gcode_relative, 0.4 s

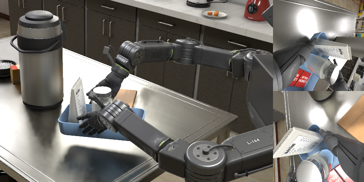R 623 -163 138, 41 83 -38, 33 -52 -79, 28, tips 47 87 62, 22 124 77, 3 131 81, -16 125 78, -34 106 68. L 618 -85 157, -5 -100 5, -53 8 84, 27, tips 47 -87 62, 23 -121 81, 3 -133 81, -15 -125 77, -34 -102 73. Camera 601 1145 786, -8 -90 -42, -100 6 5

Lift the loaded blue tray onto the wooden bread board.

T1 G91 G1 X0.5 Y0.1 Z0.8 A0.0 B0.0 C0.0 S12.2
T1 M100 (index) 0.4 -1.8 2.4
T1 M100 (middle) 0.5 -2.3 3.3
T1 M100 (ring) 0.5 -2.4 2.8
T2 G91 G1 X0.1 Y0.2 Z1.0 A0.0 B0.0 C0.0 S11.8
T2 M100 (middle) 0.3 3.2 2.3
T2 M100 (ring) 0.1 2.5 1.8
T2 M100 (little) -0.8 -3.2 -3.8
